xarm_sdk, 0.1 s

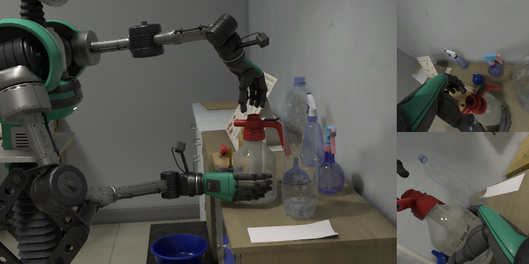R 566 -74 933, 87 50 0, 50 -87 1, 96, tips 14 -12 123, 21 111 121, 4 110 122, -13 110 121, -28 105 101. L 569 -71 1117, 0 0 -100, -65 -76 0, 65, tips 15 -7 124, 21 -87 125, 4 -88 125, -13 -88 122, -28 -90 109. Base. Camera 363 -1371 1331, 5 98 -21, 100 -6 -5
right.set_servo_cartesian([565.6, -74.1, 932.5, 99.8, -89.3, 109.9])
right.set_gripper_position(850)
right.move_thumb(14.4, -11.8, 122.5)
right.move_index(21.2, 110.8, 121.0)
right.move_middle(3.9, 110.2, 122.4)
right.move_ring(-12.5, 110.0, 120.7)
right.move_little(-27.9, 105.5, 101.2)
left.set_servo_cartesian([569.2, -71.3, 1116.6, 180.0, -0.2, -40.7])
left.set_gripper_position(580)
left.move_thumb(15.0, -6.8, 124.4)
left.move_index(20.9, -87.0, 125.5)
left.move_middle(3.6, -87.5, 125.3)
left.move_ring(-12.6, -88.0, 121.6)
left.move_little(-27.8, -89.8, 109.0)
base.move(0.0, 0.0, 0.0)

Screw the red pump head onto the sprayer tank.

right.set_servo_cartesian([565.4, -73.7, 932.6, 100.0, -89.5, 109.7])
right.set_gripper_position(818)
right.move_thumb(10.9, 13.8, 124.5)
right.move_index(21.2, 89.9, 126.2)
right.move_middle(4.2, 102.4, 123.0)
right.move_ring(-12.9, 101.2, 122.7)
right.move_little(-27.8, 102.6, 102.9)
left.set_servo_cartesian([570.4, -72.5, 1101.2, 179.6, -0.5, -40.7])
left.move_thumb(15.2, -6.4, 124.3)
left.move_index(21.0, -86.9, 125.5)
left.move_middle(3.6, -87.4, 125.3)
left.move_ring(-12.6, -87.4, 121.6)
left.move_little(-27.7, -89.9, 108.5)
